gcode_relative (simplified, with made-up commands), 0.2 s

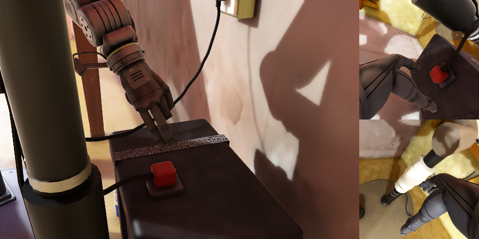R 606 -211 728, 0 0 -100, 100 0 0, 81, tips 13 -10 103, 18 89 104, 3 90 105, -11 90 102, -24 88 86. L 331 306 563, 8 36 -93, -95 31 4, 77, tips 13 5 105, 20 -84 106, 6 -84 106, -9 -34 54, -18 -33 48. Camera 697 17 829, -64 61 -47, 68 73 2

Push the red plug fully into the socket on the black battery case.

T2 G91 G1 X-9.3 Y2.9 Z7.2 A0.0 B0.0 C0.0 S76.8
T2 M100 (little) 0.2 0.2 1.2
